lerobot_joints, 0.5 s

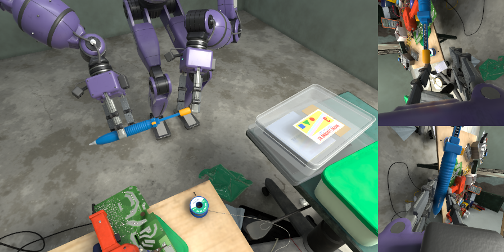R joints 23 90 -29 125 -3 -41 20, 535 -356 172, 73 1 -68, 66 -27 70, 27. L joints 52 9 -34 115 1 -82 128, 548 -140 194, 55 -36 -75, -78 10 -62, 54. Torso joints 249. Camera 1030 -385 677, -62 30 -73, 44 90 0
{"right_j1.pos": 22.6, "right_j2.pos": 90.4, "right_j3.pos": -29.5, "right_j4.pos": 125.4, "right_j5.pos": -2.8, "right_j6.pos": -41.2, "right_j7.pos": 20.3, "right_grip.pos": 21, "left_j1.pos": 52.0, "left_j2.pos": 9.2, "left_j3.pos": -34.3, "left_j4.pos": 114.8, "left_j5.pos": 0.5, "left_j6.pos": -82.2, "left_j7.pos": 127.9, "left_grip.pos": 42, "t1.pos": 248.9}

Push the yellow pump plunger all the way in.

{"right_j1.pos": 22.9, "right_j2.pos": 90.2, "right_j3.pos": -29.5, "right_j4.pos": 125.7, "right_j5.pos": -2.9, "right_j6.pos": -41.0, "right_j7.pos": 20.1, "right_grip.pos": 0, "left_j1.pos": 54.1, "left_j2.pos": 3.1, "left_j3.pos": -38.9, "left_j4.pos": 106.7, "left_j5.pos": -4.4, "left_j6.pos": -79.3, "left_j7.pos": 130.8, "left_grip.pos": 42, "t1.pos": 248.9}
